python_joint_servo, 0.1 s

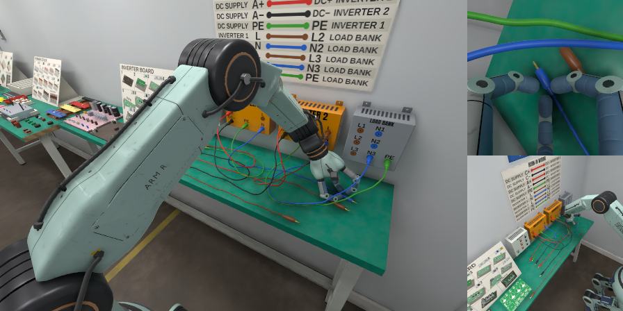R joints 11 44 79 -49 49 -70, 560 -270 15, 2 -61 -79, -4 79 -61, 17, tips 0 -16 133, 14 8 133, -14 8 133. Torso joints 189. Camera -2 -275 519, 66 47 -58, 55 -84 -6
arm.servo_j([0.196, 0.761, 1.379, -0.850, 0.855, -1.216])
arm.gripper.move(0.017)
arm.move_thumb(0.000, -0.016, 0.133)
arm.move_index(0.014, 0.008, 0.133)
arm.move_middle(-0.014, 0.008, 0.133)
torso.move(0.189)

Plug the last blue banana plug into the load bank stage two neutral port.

arm.servo_j([0.194, 0.785, 1.363, -0.859, 0.857, -1.205])
arm.gripper.move(0.016)
arm.move_thumb(0.000, -0.017, 0.133)
